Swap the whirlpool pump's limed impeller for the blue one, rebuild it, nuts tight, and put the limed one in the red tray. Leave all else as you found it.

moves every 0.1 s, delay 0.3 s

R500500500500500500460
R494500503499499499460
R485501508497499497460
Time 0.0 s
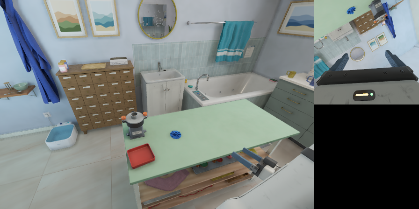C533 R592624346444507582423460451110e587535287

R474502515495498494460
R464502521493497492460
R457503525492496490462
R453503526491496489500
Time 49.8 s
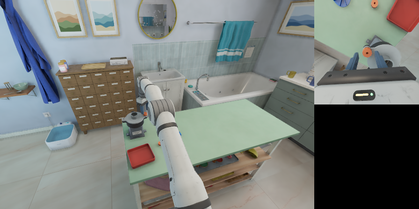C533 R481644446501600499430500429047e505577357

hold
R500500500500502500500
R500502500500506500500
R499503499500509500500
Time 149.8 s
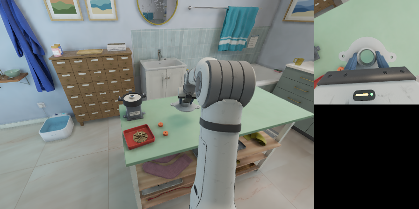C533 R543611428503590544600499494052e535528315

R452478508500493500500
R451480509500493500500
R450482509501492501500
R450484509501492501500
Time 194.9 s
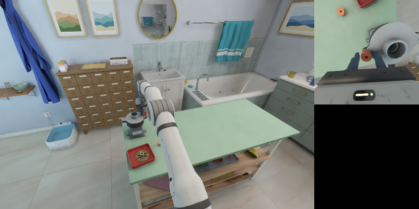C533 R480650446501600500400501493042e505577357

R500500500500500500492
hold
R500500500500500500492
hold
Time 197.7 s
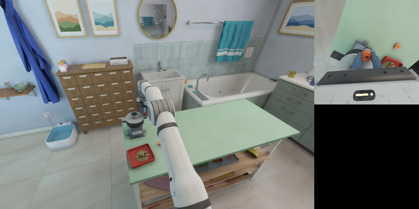C533 R480650446500600500573500431029e505577357

R501500499499559499500
R502500499500559500500
R501500498500560500500
R501500498500559500500
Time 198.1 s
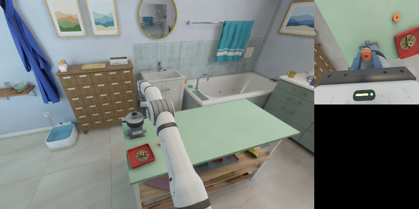C533 R480650446501600499488500401030e505578357

R500500498500555500500
R500500498500537500500
hold
hold
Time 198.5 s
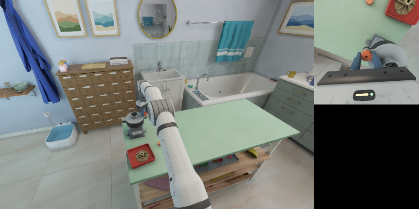C533 R480650446501600500425500433030e505577357

hold
R499500499499503500513
hold
hold
hold
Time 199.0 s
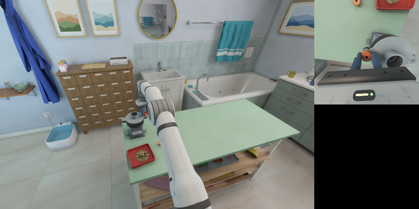C533 R480650446500600500414500450029e505577357

hold
hold
R501500500500489500500
R501500500500468500500
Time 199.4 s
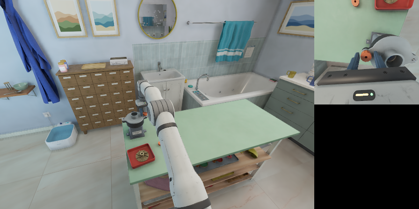C533 R480650446501600499412500452042e505578357

R500499500500454500500
R500499500500450500500
R500500500500450500500
R500500500500450500500
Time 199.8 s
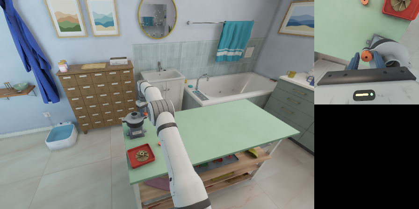C533 R480650446501600499432500427042e505578357

R500500499500450501500
R500499499500450501500
R500499500500450500500
R500500500500450500500
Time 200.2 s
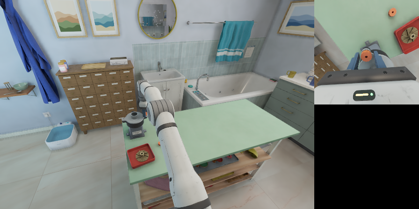C533 R480650446501600500510499400042e505577357

R500500500500450500500
R501499499500449500500
R500499499500449500500
R500500500499450500500
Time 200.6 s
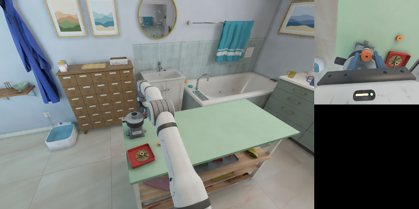C533 R480650446500600500569500428042e505577357

R500500500499450500500
R500500500500450500500
R500499500501461500500
R500499500500481500500
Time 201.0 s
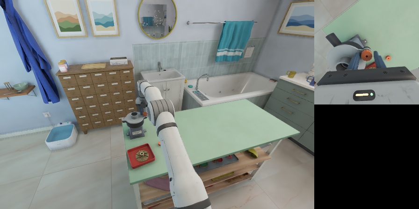C533 R480650446501600499600499496042e505578357

hold
hold
hold
R500500499500500500492
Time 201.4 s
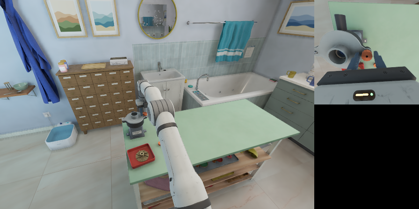C533 R480650446501600499592500540042e505578357

hold
hold
R500499500500500500492
hold
R499499500500500500492
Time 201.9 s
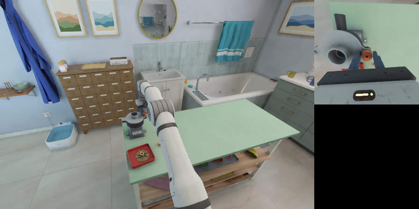C533 R480650446501600499592500540034e505578357

hold
R499499500501500500492
R499499500501511500500
R499499500501530500500
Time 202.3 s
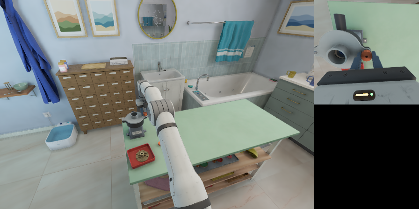C533 R480650446501600499592500540029e505578358

R500499499500546500500
R500499499500551500500
R500499499500551500500
R500499499500551500500
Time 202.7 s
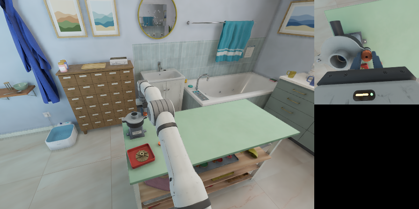C533 R480650446501600500599499515030e505578357

R500499500500551500500
R500500500500550500500
R501500500500552500500
R501500500500552499500
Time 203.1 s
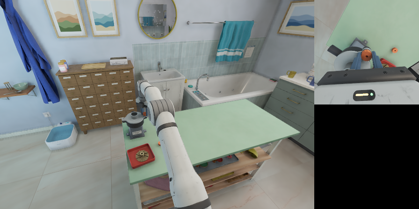C533 R480650446500600499579499439030e505578357

R501500500500540499500
R501500499500522500500
R501500499500508500500
hold
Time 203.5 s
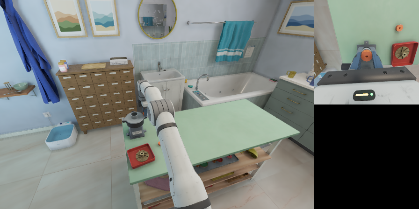C533 R480650446501600499530499405030e505578357

hold
R501500499500516500500
R501500499500528500500
R501499499500522499500
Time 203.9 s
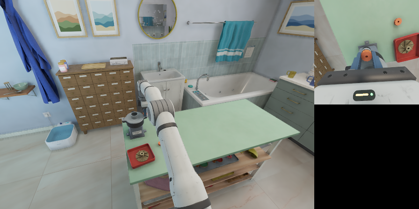C533 R480650446500600500520500402029e505578357

hold
hold
hold
R500499499500503500518
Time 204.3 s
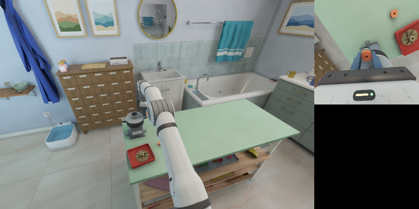C533 R480650446501600500495500400029e505578357

hold
hold
hold
hold
hold
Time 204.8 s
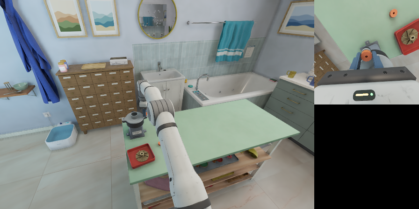C533 R480650446501600500494500400041e504578357

hold
hold
R500490500
R501480499500498500500
R501474499500492500500
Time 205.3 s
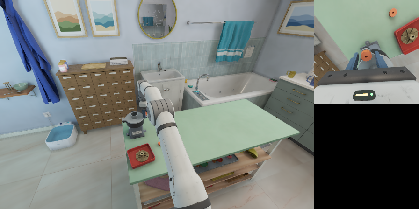C533 R480650446501600500493500400047e504578357

R502474497500486500500
R507481491499483500500
R513489483500482500500
R517497479500481501500
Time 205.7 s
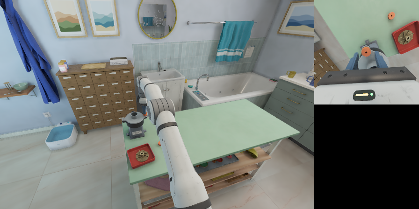C533 R480642446501600500501500400047e505576357

R517503478500481500500
R516511480499482500500
R515516481499482500500
R514520483500481500500
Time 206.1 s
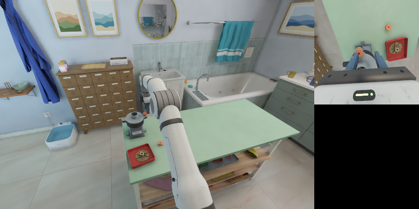C533 R486638439500600500528500404047e508564351

R512523485500481500500
R511525485500482500500
R512526486500482500500
R512525485500482500500
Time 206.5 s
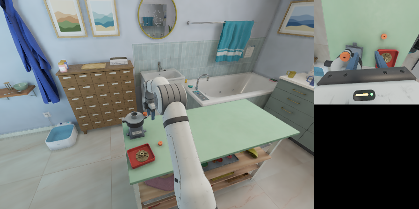C533 R492646431500600500554499416047e512555346

R512525485500482500500
R512526485500481500500
R512526486500481500500
R511525486499482500500
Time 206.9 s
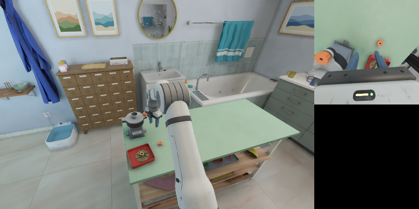C533 R498658423500600500578500437047e514553344

R511525485499482500500
R512526485500482500500
R512525486500482500500
R509524489500483500500
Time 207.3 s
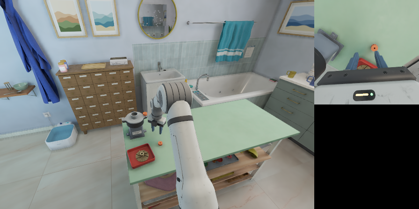C533 R503670417500600499592499461047e516554345

R506523492500485500500
R503518496500489500500
R501512499500492500500
R500506500
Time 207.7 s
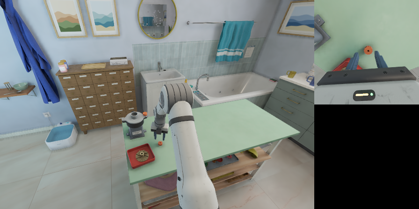C533 R507681412500600499599500486047e517556348

hold
hold
hold
hold
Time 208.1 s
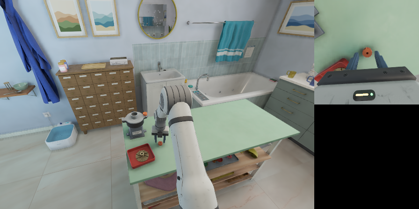C533 R507684412500600499600500493047e517558349

R500501499500497500500
R501502499500493500500
R501504500500489500500
R501505500500487500500
R501506500500488500500
R501507500500490500500
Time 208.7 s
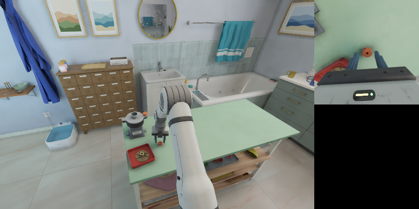C533 R507685412500600499600500498047e517558349

R501510500
R501511500500498500500
R500507500
hold
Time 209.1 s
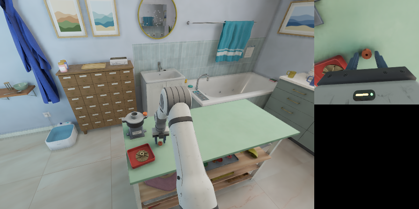C533 R508687412500600499599500516047e517560350

hold
hold
R500500499500500500460
R500500499500500500460
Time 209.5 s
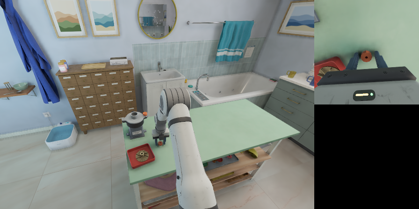C533 R508691412500600499598500518047e517562352

R500499500500500500460
R500499500500500500466
hold
hold
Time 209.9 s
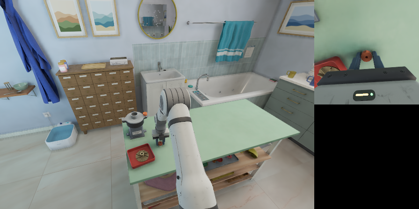C533 R508690412500600499598500518030e517562351

R500496500
R500489500500499500500
R500482500500495500500
R500478500500490500500
R500476500500486500500
